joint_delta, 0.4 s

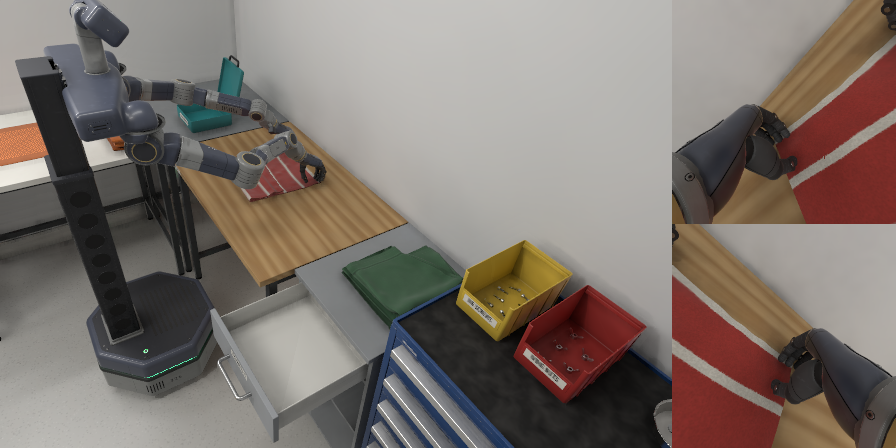R joints 18 70 -87 51 42 -51 46, 698 -128 818, 4 -5 -100, 100 1 4, 30, tips 15 24 124, 21 69 125, 4 70 125, -13 71 121, -28 73 109. L joints 15 71 -86 45 51 -45 31, 713 111 818, 5 5 -100, -98 18 -4, 31, tips 15 -24 124, 21 -70 125, 4 -70 125, -13 -70 122, -28 -73 109. Torso joints 554. Base. Camera -135 -1441 1857, 46 62 -63, 83 -55 8

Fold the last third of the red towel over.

R501497496502488504509474t502520495i500489498m500494499r500494500l500494500 L504497498507490504513470t502477494i499512497m500507499r500506500l500507500 B500500500
